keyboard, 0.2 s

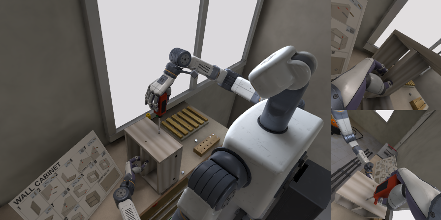R -3 604 751, -6 100 -6, -73 -9 -68, 36, tips 15 17 124, 21 67 126, 4 68 126, -12 61 121, -27 86 110. L -71 907 696, 73 18 66, 67 3 -74, 10, tips 20 -34 124, 23 -59 126, 7 -59 125, -10 -43 56, -22 -42 51. Base. Camera 1031, 2 64 77, 100 -4 0

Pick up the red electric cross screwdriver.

R> f3 w1 x15 L> x10
